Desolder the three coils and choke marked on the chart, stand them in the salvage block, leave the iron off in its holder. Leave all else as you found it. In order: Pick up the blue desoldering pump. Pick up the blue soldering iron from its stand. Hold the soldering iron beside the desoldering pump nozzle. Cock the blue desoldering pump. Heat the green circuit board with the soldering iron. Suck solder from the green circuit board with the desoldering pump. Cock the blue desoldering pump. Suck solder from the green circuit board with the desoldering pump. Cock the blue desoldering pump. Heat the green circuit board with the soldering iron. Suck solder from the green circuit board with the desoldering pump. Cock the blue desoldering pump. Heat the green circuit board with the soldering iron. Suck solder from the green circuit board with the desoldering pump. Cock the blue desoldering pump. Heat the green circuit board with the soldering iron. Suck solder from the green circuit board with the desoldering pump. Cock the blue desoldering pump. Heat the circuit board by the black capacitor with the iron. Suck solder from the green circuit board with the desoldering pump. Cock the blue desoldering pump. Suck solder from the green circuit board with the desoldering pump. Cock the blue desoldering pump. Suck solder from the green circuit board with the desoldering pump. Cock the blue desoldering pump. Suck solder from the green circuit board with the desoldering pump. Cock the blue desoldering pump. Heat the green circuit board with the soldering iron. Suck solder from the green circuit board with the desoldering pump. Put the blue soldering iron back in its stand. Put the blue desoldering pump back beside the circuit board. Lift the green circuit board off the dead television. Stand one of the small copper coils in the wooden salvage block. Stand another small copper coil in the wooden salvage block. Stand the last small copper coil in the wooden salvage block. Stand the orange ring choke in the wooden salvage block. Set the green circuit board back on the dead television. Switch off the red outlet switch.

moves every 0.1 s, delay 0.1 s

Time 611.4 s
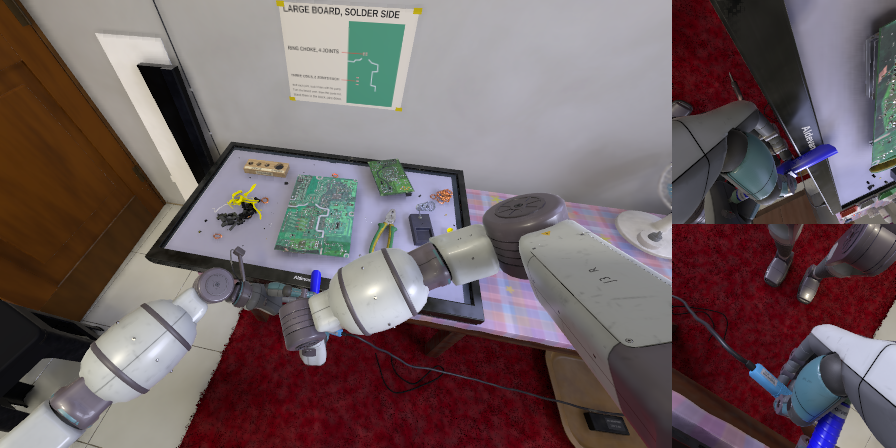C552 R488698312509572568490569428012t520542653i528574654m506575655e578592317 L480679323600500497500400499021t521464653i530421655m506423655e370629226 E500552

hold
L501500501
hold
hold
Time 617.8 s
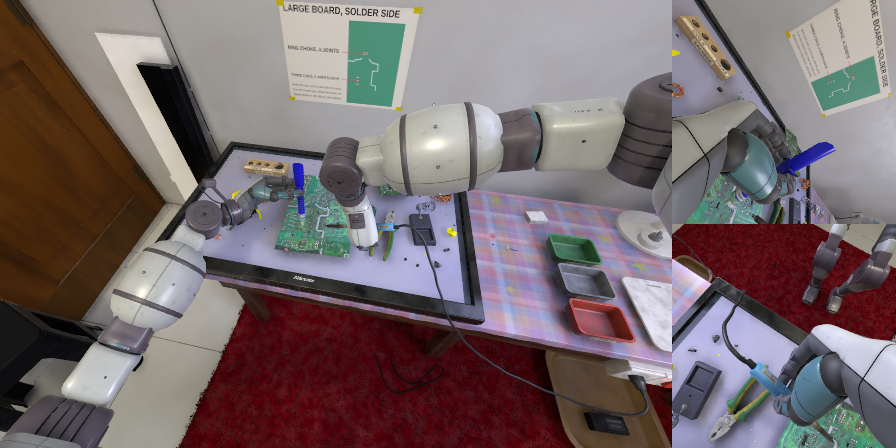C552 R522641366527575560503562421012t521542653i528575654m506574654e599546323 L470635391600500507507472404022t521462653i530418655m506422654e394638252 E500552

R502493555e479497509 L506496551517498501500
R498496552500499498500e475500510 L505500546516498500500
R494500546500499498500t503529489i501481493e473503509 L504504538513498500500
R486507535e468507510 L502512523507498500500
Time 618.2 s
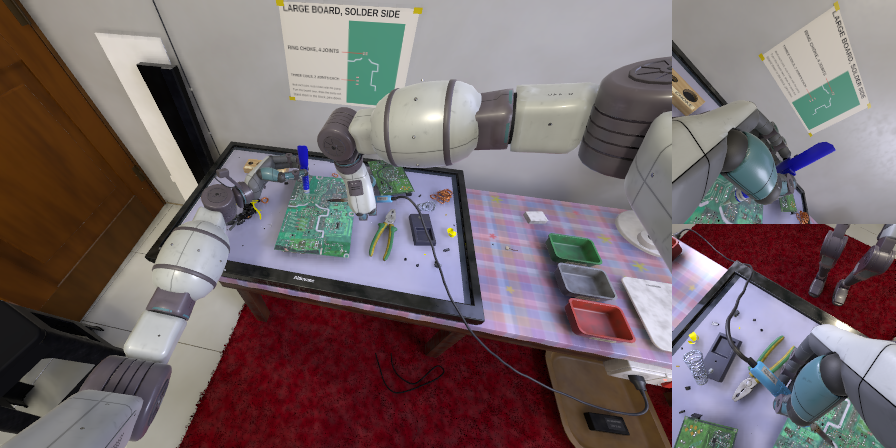C552 R522638388529575559504561421012t521542653i528575654m506574654e588545327 L472634410600499508508495400022t521462653i530418655m506422654e412638268 E500552

R481513524 L500516509
R476517517 L500515500
R476517514
R484512509
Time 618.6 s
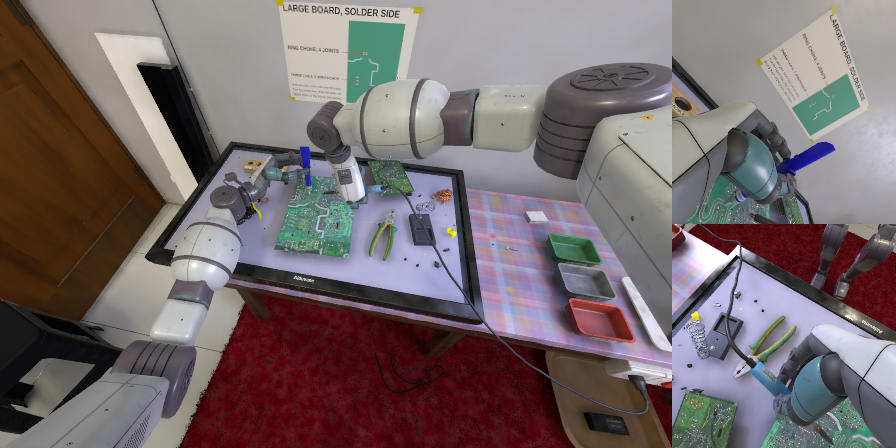C552 R515643399530574559505561421012t521542653i530575654m506574654e576551330 L473639414600499509509499400022t521463653i530418655m506422654e416638270 E500552

hold
hold
hold
hold
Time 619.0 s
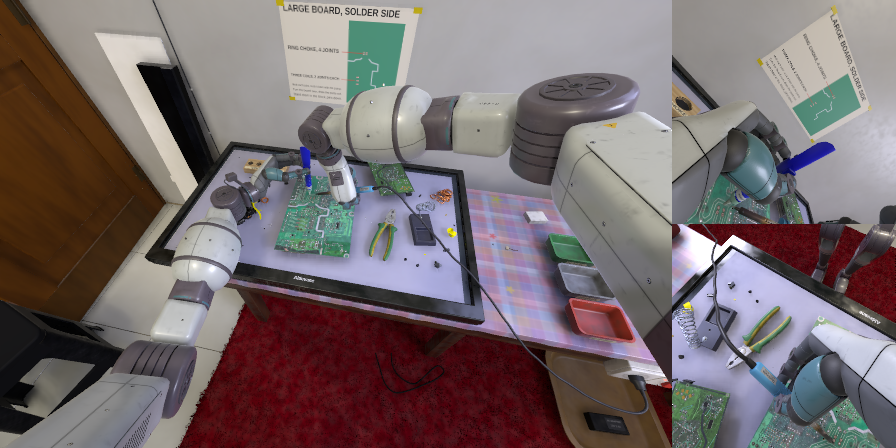C552 R512646400530574560505562421012t521542653i530575654m506574654e574552330 L473639414600499509509499400022t521463653i530418655m506422654e416638270 E500552

hold
L499500499
hold
hold
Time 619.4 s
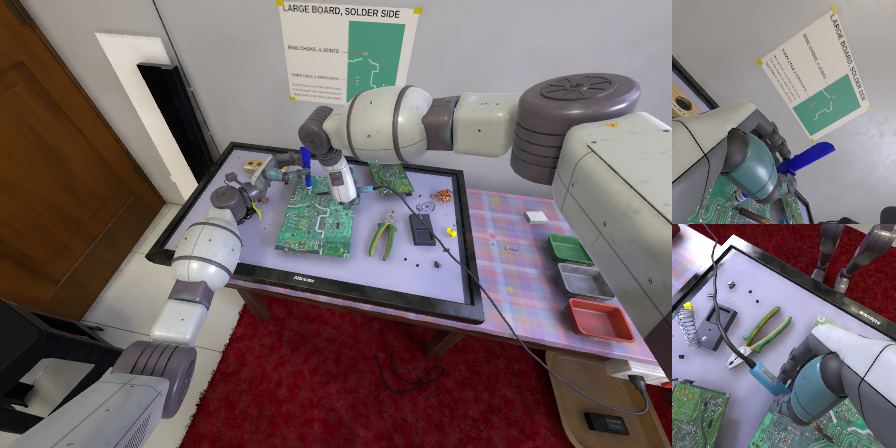C552 R512646400530574560505562421012t521542653i530575654m506574654e574552330 L473639414600499509509498400022t521463653i530418655m506422654e416638270 E500552

hold
hold
R495503504499497500500 L501501500501500500500
R491506508499495499500 L501501500502500501500
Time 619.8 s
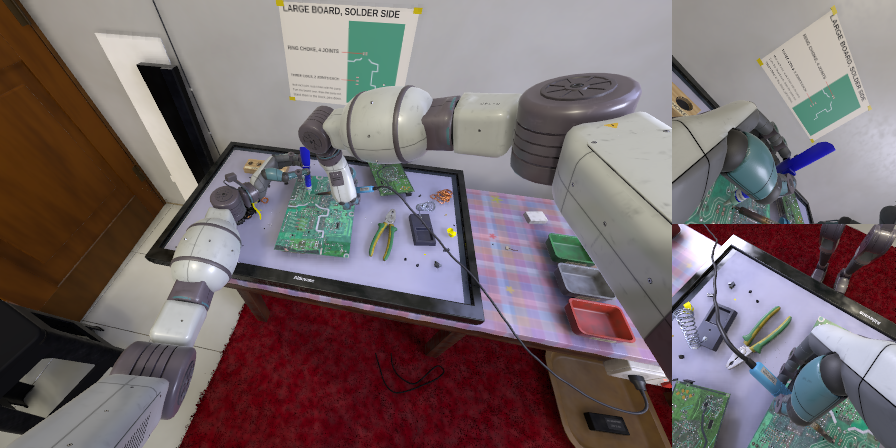C552 R512646400530574560505562421012t521542653i530575654m506574654e573552330 L473639414600499509509499400022t521463653i530418655m506422654e416638270 E500552

R491507507499496499500 L502502500502500501500
R495505503t502529489 L501502500
R499503500 L502502499501500500500
R500503500 L502501499502500501500
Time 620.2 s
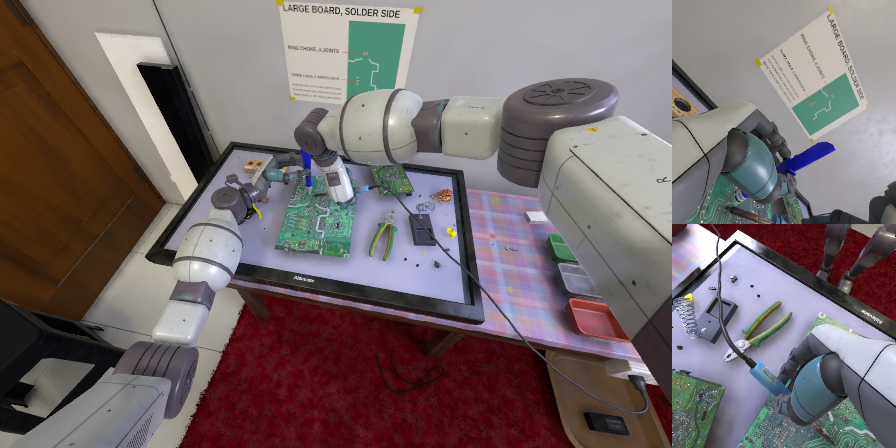C552 R509648402528575560509560421012t521542653i530575654m506574654e570554331 L473640414600500509509501400022t521463653i530418655m506422654e417638270 E500552

R500502500 L502501499502500501500
R499501499 L501502500
L501502500501500500500
hold
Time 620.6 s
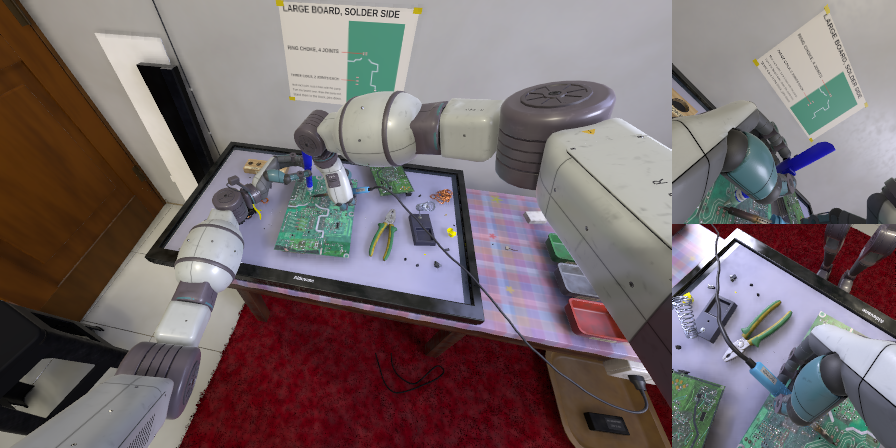C552 R509649402528575561509561421012t521542653i530575654m506574654e570554331 L474640414600500509509503400022t521463653i530418655m506422654e418639270 E500552

hold
hold
hold
hold
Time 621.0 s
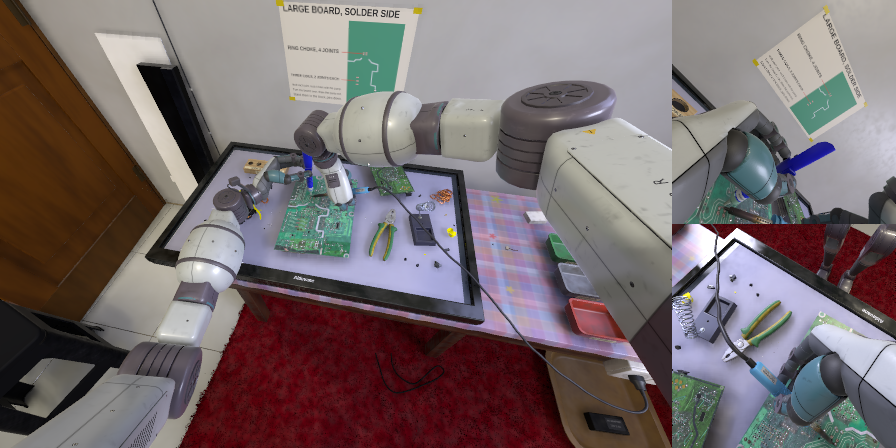C552 R509649402528575561509561421012t521542653i530575654m506574654e570554331 L474640414600500509509504400022t521463653i530418655m506422654e419639270 E500552

hold
hold
hold
Rt501529489m501491496
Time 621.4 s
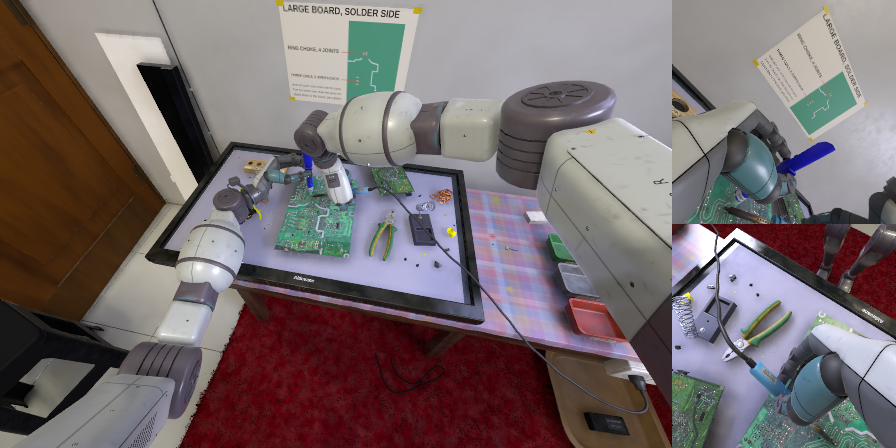C552 R509649402528575561509561421012t521542653i530575654m506574654e570554331 L474640414600500509509504400022t521463653i530418655m506422654e419639270 E500552

hold
hold
hold
hold
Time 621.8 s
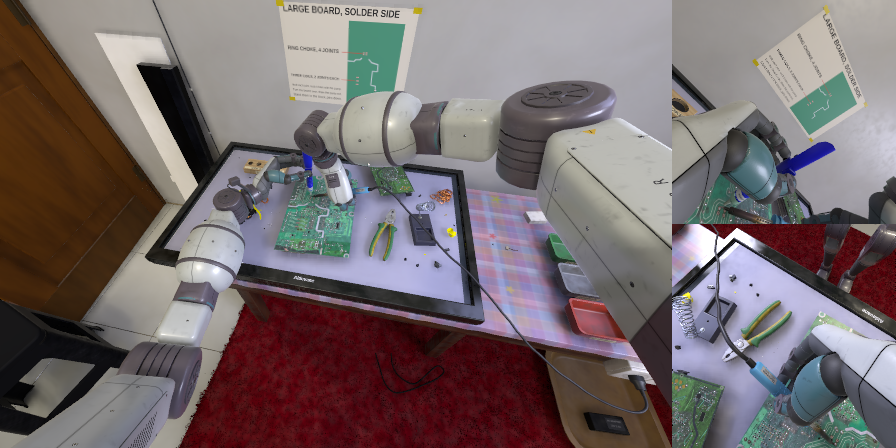C552 R509649402528575561509561421012t521542653i530575654m507574654e570554331 L474640414600500509509504400022t521463653i530418655m506422654e419639270 E500552

hold
hold
hold
hold
